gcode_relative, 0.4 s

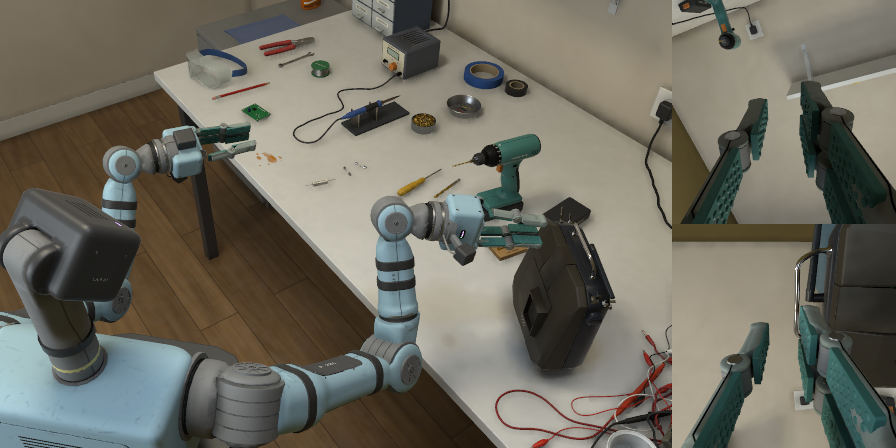R 417 -584 280, 22 -97 -13, -3 13 -99, 22. L 592 -49 258, 60 -79 -9, 78 55 30, 24. Camera -433 -416 1043, 72 13 -68, 18 -98 0

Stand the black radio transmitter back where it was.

T1 G91 G1 X-6.4 Y28.0 Z16.6
T2 G91 G1 X0.0 Y-0.1 Z0.0
